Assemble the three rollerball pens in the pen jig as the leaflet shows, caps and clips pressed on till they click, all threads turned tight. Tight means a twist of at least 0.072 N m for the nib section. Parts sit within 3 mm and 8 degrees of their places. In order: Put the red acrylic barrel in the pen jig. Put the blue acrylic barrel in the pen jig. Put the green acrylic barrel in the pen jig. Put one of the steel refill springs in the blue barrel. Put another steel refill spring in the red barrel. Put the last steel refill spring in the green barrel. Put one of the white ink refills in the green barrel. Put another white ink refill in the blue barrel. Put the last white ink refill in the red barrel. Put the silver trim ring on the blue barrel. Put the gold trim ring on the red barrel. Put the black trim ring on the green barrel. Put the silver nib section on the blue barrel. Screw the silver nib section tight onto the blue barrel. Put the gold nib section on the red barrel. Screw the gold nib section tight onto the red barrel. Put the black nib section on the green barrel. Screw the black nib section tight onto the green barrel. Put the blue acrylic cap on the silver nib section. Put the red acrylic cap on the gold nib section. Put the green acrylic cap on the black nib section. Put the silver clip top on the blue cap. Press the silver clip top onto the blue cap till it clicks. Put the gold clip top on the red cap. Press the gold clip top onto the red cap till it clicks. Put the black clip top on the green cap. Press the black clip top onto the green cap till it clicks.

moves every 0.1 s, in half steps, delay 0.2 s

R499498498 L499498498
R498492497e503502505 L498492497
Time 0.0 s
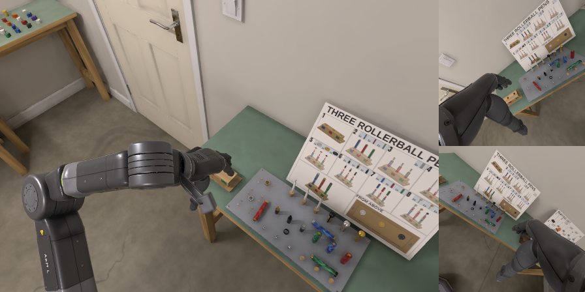C552 R539649262500600500568500574096t515488623i521606624m504606625r487607622l472604602e569621183 L485639333500600500432500426096t515512623i521394624m504394625r487393622l472396602e401630327

R497478495502500499500e509502513 L495478493502500499500e514502510
R495460493e510494518 L494458492e521494512
R495448493502500499500e505482518 L495446493e525484512
R497438495e501474519 L497436495e525470505
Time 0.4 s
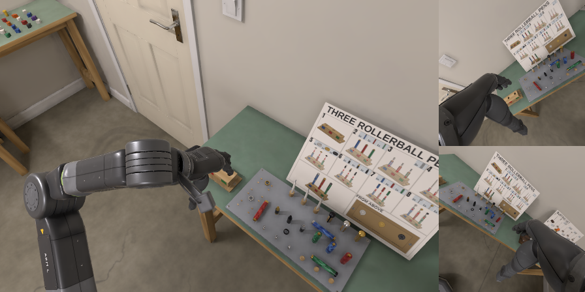C552 R539646262500600500568500574096t515488623i521606624m504606625r487607622l472604602e570621184 L484636332501600501432501427096t515512623i521394624m504394625r487393622l472396602e401629327

R498440497e497470514 L499440496e520468501
R501448497e497472509 L501448497e515468497
R502458499e497474507 L502458499e511470498
R500458500e496472505 L502458499e508468497
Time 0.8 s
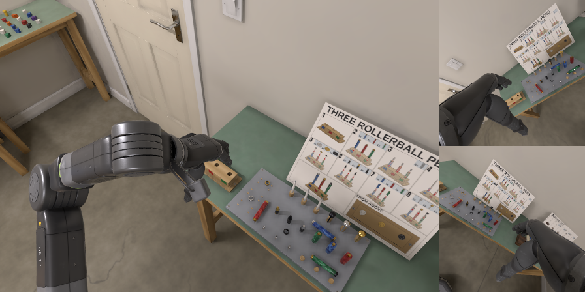C552 R538635261501600501568499574096t515488623i521606624m504606625r487607622l472604602e570616187 L484625332501600501432501426096t515512623i521394624m504394625r487393622l472396602e405625328

R499458498e495470503 L502458499e507468495
R501460497e497472502 L499460498e507472495
R502458499e497474507 L500458500e511472498
R503454501e497472509 L502454499e515470497
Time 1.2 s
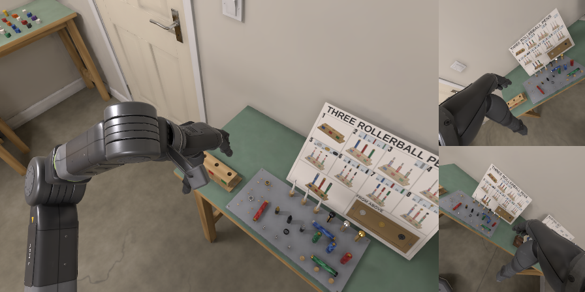C552 R538627261501600501568499574096t515488623i521606624m504606625r487607622l472604602e569611188 L484617332501600501432501426096t515512623i521394624m504394625r487393622l472396602e407618328

R501454502e496474512 L503454501e517470496
R503466501498500501500e499482513 L503466501e516478499
R501478502e500494514 L503480501498500501500e516492501
R502492499e502508513 L503494501e518502505
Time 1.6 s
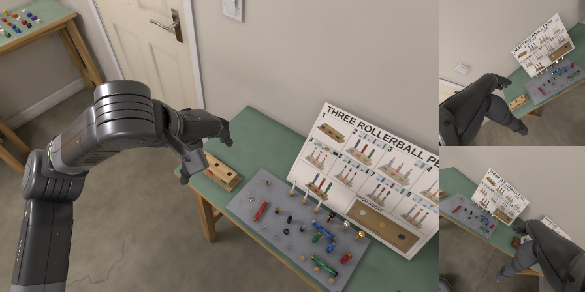C552 R539618262500600501568499574096t515488623i521606624m504606625r487607622l472604602e569606189 L484608332501600501432501426096t515512623i521394624m504394625r487393622l472396602e410613327

Le511506502
hold
R498496497
hold
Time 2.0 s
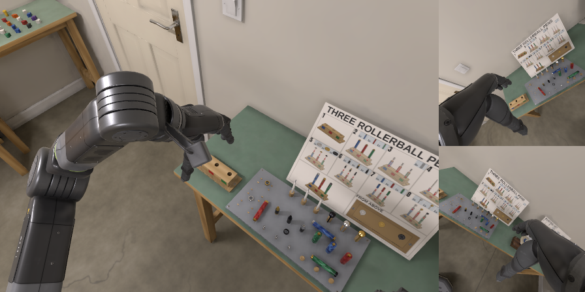C552 R539617262500600500568500574096t515488623i521606624m504606625r487607622l472604602e569606191 L485608333500600500432500426096t515512623i521394624m504394625r487393622l472396602e412612327

hold
L499496498 B504503505
B511510514
R499498503 B520520526
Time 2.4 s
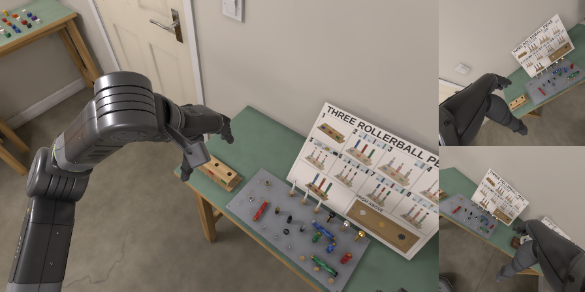C552 R539617262500600500568500574096t515488623i521606624m504606625r487607622l472604602e569606191 L485607333500600500432500426096t515512623i521394624m504394625r487393622l472396602e412612327

B529529538
B537537548
B542543556
B545547561
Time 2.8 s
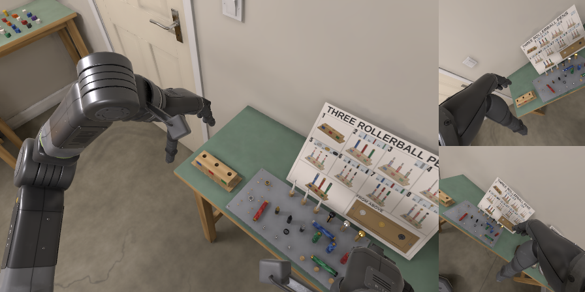C552 R534617281500600501561500579096t515488623i521606624m504606625r487607622l472604602e569606210 L473607347500600501439501421096t515512623i521394624m504394625r487393622l472396602e404612335

B547549564
B547549563
B545546561
B540542555
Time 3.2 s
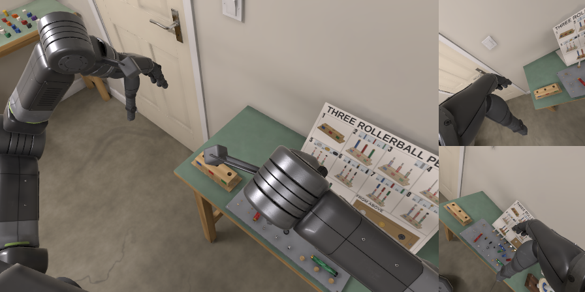C552 R517617323500600500546500589096t515488623i521606624m504606625r487607622l472604602e564606256 L446607377500600500453500412096t515512623i521394624m504394625r487393622l472396602e380612351

B535536547
B528528537
B520519526
B511510514
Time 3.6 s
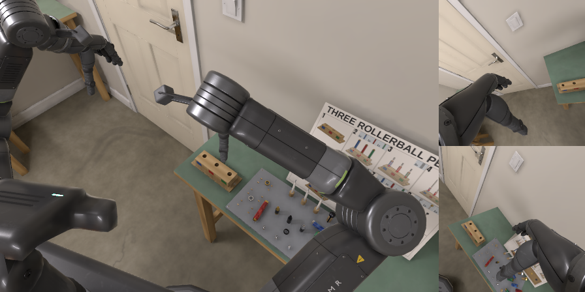C552 R495617356500600499533500595096t515488623i521606624m504606625r487607622l472604602e552605298 L417608399501600500467500406096t515512623i521394624m504394625r487393622l472396602e355612363

hold
hold
hold
hold
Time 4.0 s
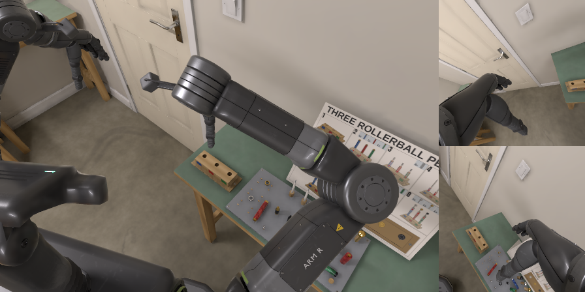C552 R490617362500600500529500596096t515488623i521606624m504606625r487607622l472604602e548606311 L410607402500600500471500404096t515512623i521394624m504394625r487393622l472396602e347612366

hold
hold
hold
hold
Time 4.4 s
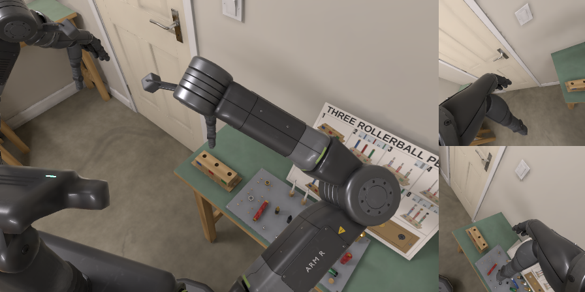C552 R490617362500600500529500596096t515488623i521606624m504606625r487607622l472604602e547606311 L410607403500600500471500404096t515512623i521394624m504394625r487393622l472396602e347612366

hold
hold
hold
hold
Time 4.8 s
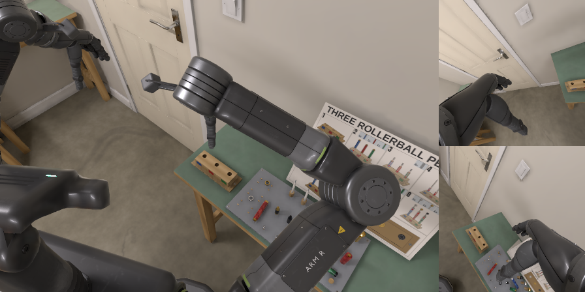C552 R490617362500600500529500596096t515488623i521606624m504606625r487607622l472604602e547606311 L411607402500600500470500404096t515512623i521394624m504394625r487393622l472396602e347612366

Li501500500r500511501l500502501
Li502500500m501500500r500542494l502524507
Lm502500500r502564467l506554496
Li502500500r503552448l507562468
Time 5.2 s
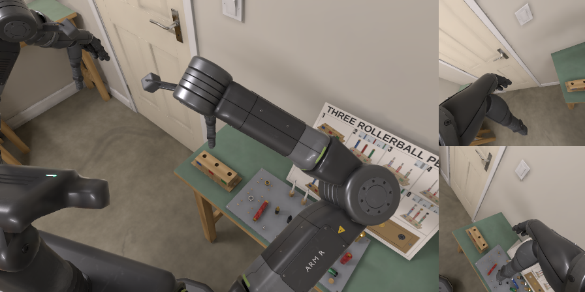C552 R490617362500600500529500596096t515488623i521606624m504606625r487607622l472604602e547606311 L411607402500600500471500404096t515512623i522395624m504394625r487400622l472397603e347612366

Lr502523455l504538454
Lr501503476l502512463
Ll500500484
Lr500500497l501500495
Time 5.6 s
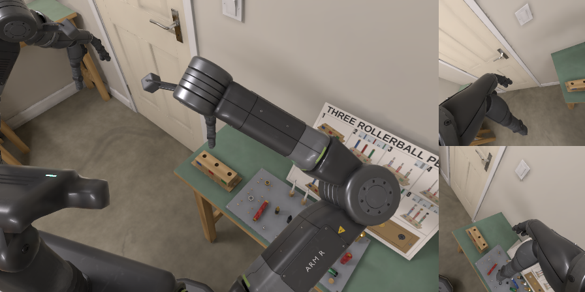C552 R490617362500600500529500596096t515488623i521606624m504606625r487607622l472604602e547606311 L411607402500600500471500404096t515512623i524395624m506394625r490460572l478462570e347612366

Rm500498500 Lr500500498
Ri498500500m500481499r500489501l500498501
Ri496500500m500456485r500458494l502476507 Ll500500499
Ri495500500m502444462r502436467l506446496
Rm502458456r503448447l507438468
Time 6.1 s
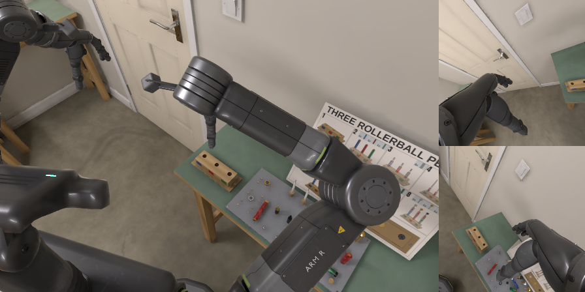C552 R490617362500600500529500596096t515488623i521606624m504601625r487604622l472604603e547606311 L411607402500600500471500404096t515512623i524395624m506394625r490460567l479461561e347612366

Ri498500500m502482468r502476456l504462454
Rl502488463
Rm500499494l500500484
Ri500499500m500500496r500501495l501500494 Li500502501
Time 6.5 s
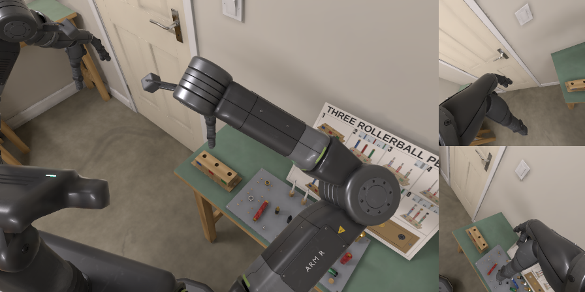C552 R490617362500600500529500596071t515488623i516604624m506544582r490539575l478538577e547606311 L411607402500600500471500404096t515512623i524395624m506394625r490460566l479461560e347612366

R502506496499498498500t500506501i500494501 L504508499499502498500t500494501i500509501m500506500
R505516494499492496500t500511501i500489501m500500498e509504489 L511522502497504495500t500489501i500514501m500512500e486506497
R510534490499484491500t500512501i500485501e522504473 L523544509496508491500t500489501i500512500m500512500e472508490
R516552489500476486500t500513500i500486500e531498457 L531564513495512486500t500487500i500510499m500512500e468520485
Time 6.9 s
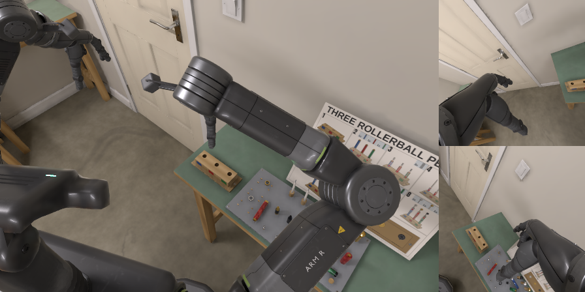C552 R490617362500600500529500596069t515489623i516603624m506544575r490540567l479539560e547606311 L411607402500600500470500405096t515511623i524398625m506395625r490460566l479461560e347612366

R519568485499472484500t500513500i500487500e534512457 L537580516493514483500t500487500i500511500m500512500e475544495
R520576484499468481500t500513500i500487500e534530465 L540588519490516482500t500487500i500512500m500512500e481556501
R523582484498466479500t500513500i500487500 L542590519489516481500t500487500i500513500m500512500e494570509
R525582483498464479500t500512500i500488500 L541590521492516481500t500489500i500512500m500512500e495570506
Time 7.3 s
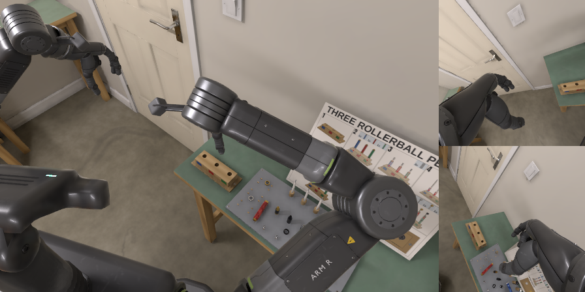C552 R493627360509600500516499599044t515505624i516585625m506544574r490540566l479539559e552606304 L416619405508600496464499407067t515495624i524414625m506411625r490460566l479461560e342616365

R524582481499466481500t500510500i500489500 L541590518492514481500t500490500i500505500m500512500
R522580480502466482500t500509500i499496500 L541588518492516481500t500492500i500505500m500505500
R522582480504466481500t500508500i499496500 L541588518491516480500t500498500m500504500
R524582481505466479500t500503499i500495499 L540590519492516481500t500497500
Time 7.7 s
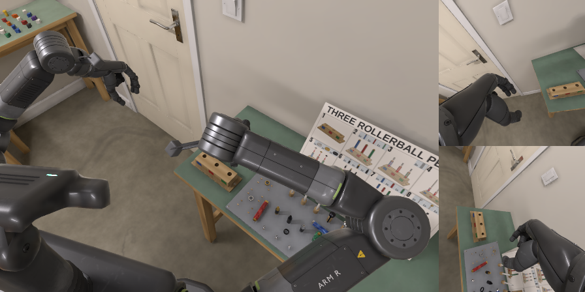C552 R498643358522598502492499600021t515520624i516570625m506543574r490540566l479539559e559615299 L425637409519597488454499411039t515481624i524428625m506426625r490460566l479461560e341629366

R524582481505466479500t501512497i502483496m500500497r500500497l500501498 L541590521490514482500t500496499i500503499m500504499r500500499l500499499
R524582481506466481500t500501500i500498500m500500501r500500499l500501500 L542588519489514484500t500498500i499500500m500501500r500500499
R524582481506466481500t501509498i501494498m500500499r500500499l500500499 L542588519489514484500t500496499i500502500m500502499
R524582481509466482500t499496502i498508502m500500502r500500501l500500501 L541588521487516485500t500501500i500499500m500499500r500500501l500500501e527548504
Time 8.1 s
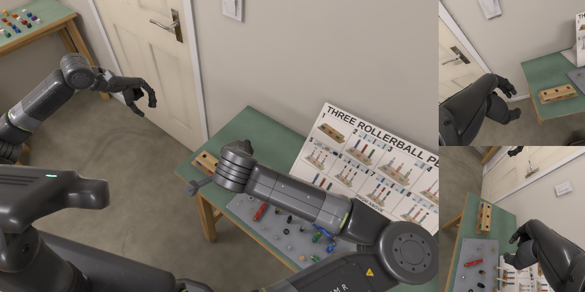C552 R503659355533594511470499595009t515528623i516562624m506543573r490540566l479539559e564625290 L433654413529594480444499417030t515476624i524431625m506431625r490460566l479461560e343641366

R525582480510464483500i499506501r500500501 L541590521487516485500i500499500r500500501
R526582482511464485500 L541590521487516485500
R526582482511466485500t500498500 L542592519487514485500
R524584479513466484500 L542590519487514485500l501500500
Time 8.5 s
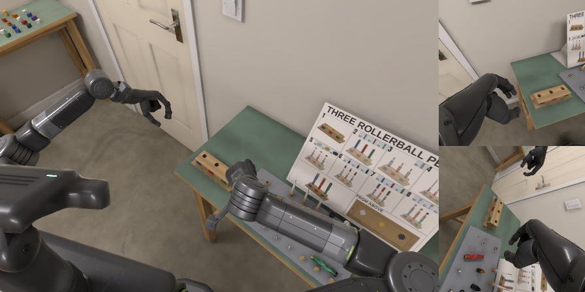C552 R508675352541588525449499586008t515530624i515563625m506544574r490540565l478539559e568634278 L442671417536588468436498423028t515475624i524431625m506431625r490460566l478461560e349650368

R521584478513466484500 L541588521487514485500
R520588479514466485500 L541588521487516485500
R517584486514470488500 L536576517490514485500
R510572490510476490500 L527556511493510490500
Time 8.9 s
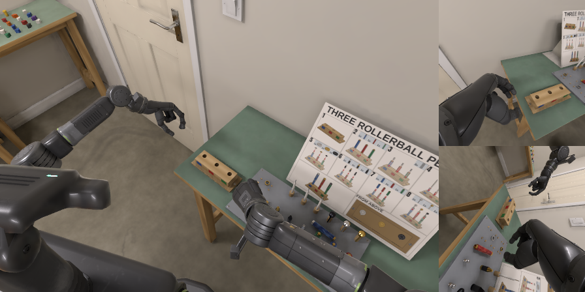C552 R513691349542581541430500572011t515528624i515566625m506544575r490540566l478539559e569640263 L450689420540580456428498431030t515475624i523431625m506431625r490460566l479461560e360660369

R503554493507486493500 L515532507497504495500
R499536496503494498500
R498522497
L497498499
